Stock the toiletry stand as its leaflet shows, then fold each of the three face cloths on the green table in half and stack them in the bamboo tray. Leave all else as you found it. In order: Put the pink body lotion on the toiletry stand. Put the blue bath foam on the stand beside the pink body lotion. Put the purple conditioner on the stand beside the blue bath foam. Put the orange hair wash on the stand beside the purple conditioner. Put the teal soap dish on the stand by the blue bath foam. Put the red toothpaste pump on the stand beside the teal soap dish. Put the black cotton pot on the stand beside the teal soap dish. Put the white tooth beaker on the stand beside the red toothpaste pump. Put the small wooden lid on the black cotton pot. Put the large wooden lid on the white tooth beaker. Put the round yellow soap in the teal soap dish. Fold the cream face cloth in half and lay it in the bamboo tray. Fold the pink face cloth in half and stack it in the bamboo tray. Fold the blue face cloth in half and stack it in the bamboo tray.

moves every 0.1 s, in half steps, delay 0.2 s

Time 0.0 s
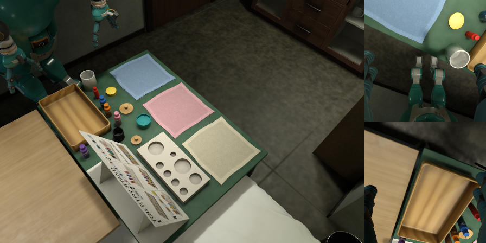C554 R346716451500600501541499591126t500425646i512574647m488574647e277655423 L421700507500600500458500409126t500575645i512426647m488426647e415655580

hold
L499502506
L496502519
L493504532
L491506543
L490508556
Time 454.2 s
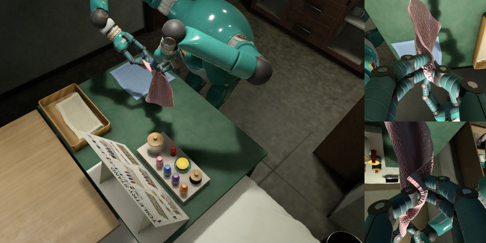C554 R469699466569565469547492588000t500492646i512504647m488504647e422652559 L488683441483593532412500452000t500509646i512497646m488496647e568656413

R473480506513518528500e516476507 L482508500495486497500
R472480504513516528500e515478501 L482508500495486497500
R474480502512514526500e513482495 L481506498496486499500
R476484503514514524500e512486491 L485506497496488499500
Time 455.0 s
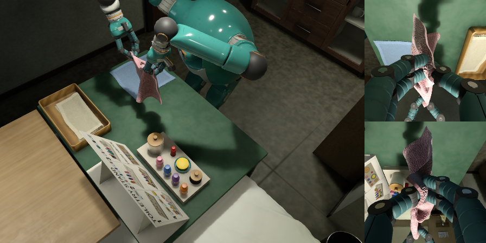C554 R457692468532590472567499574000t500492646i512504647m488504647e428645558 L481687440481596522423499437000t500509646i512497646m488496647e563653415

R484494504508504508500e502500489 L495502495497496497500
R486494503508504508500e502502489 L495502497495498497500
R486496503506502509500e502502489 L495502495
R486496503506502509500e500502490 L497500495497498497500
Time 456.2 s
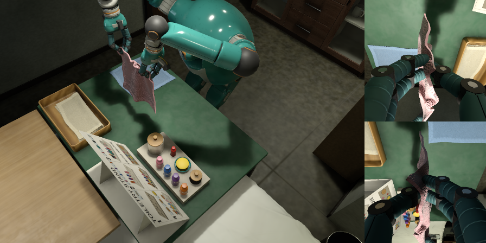C554 R448689470514598485572500570000t500493646i512504647m488504647e428646552 L478688438487598515425500434000t500509646i512497646m488496647e557651417

R493500504e497506495 L499500496498498498500
Re498506498 L501500496
R497500503500500502500 L501500496498500498500
R497498503
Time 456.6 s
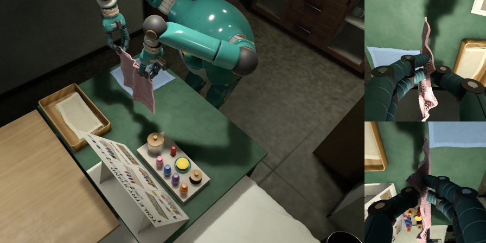C554 R447689470513598487572500569000t500493646i512504647m488504647e427648550 L477688437487598514426500433000t500509646i512497646m488496647e556651418

L503500497
hold
hold
hold
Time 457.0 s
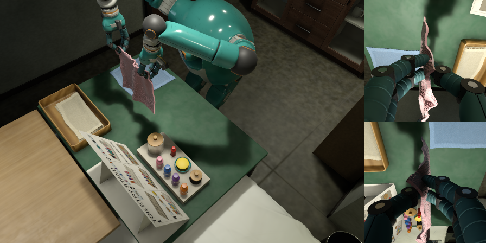C554 R446689470512598487572500569000t500492646i512504647m488504647e427647550 L477688437488598513425499433000t500509646i512497646m488496647e556651418

hold
hold
hold
hold
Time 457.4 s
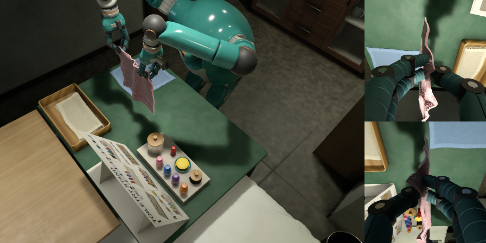C554 R446689470512598487572500569000t500492646i512504647m488504647e427647550 L477688437488598513425499433000t500509646i512497646m488496647e556651418

hold
hold
hold
hold
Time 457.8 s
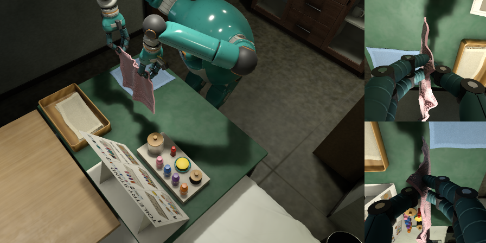C554 R446689470512598487572500569000t500492646i512504647m488504647e427647550 L477688437488598513425499433000t500509646i512497646m488496647e556651418

hold
hold
hold
hold
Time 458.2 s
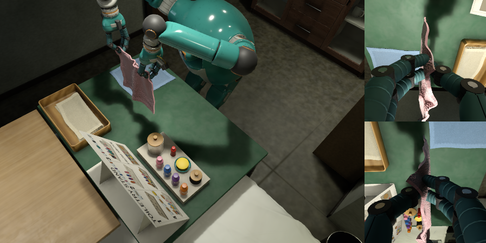C554 R446689470512598487572500569000t500492646i512504647m488504647e427647550 L477688437488598513425499433000t500509646i512497646m488496647e556651418

hold
R497500503
L505500495
R495500505
L505502493
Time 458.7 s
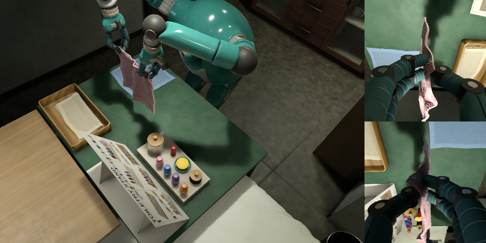C554 R446689470512598487572500569000t500492646i512504647m488504647e427647550 L477688437488598513425499433000t500509646i512497646m488496647e556651418

R493500506 L506502492
hold
R495500505
R495500505
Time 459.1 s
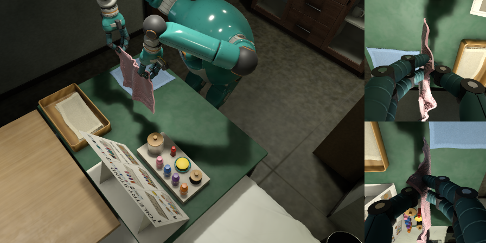C554 R446689471512598487572500569000t500492646i512504647m488504647e427648551 L478688437488598513425499433000t500509646i512497646m488496647e556651418

hold
L506500492
hold
R495500505
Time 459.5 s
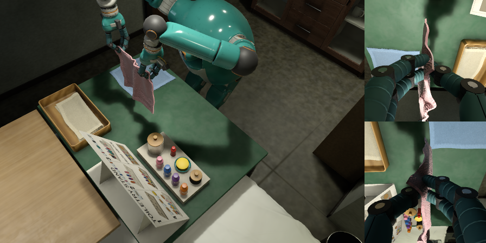C554 R446689471512598487572500569000t500492646i512504647m488504647e427648551 L478688437488598513425499434000t500509646i512497646m488496647e557651418

L505502495500498498500
hold
hold
hold
hold
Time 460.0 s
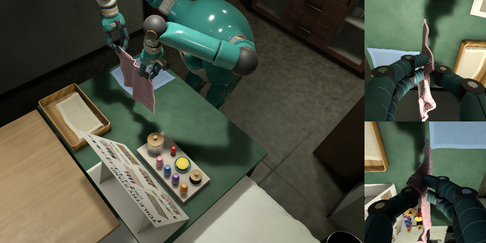C554 R446689471512598487572500569000t500492646i512504647m488504647e427648551 L478688437488598513426500433000t500509646i512497646m488496647e557651418

hold
R493500506 L505500493
L506500492
R492500508
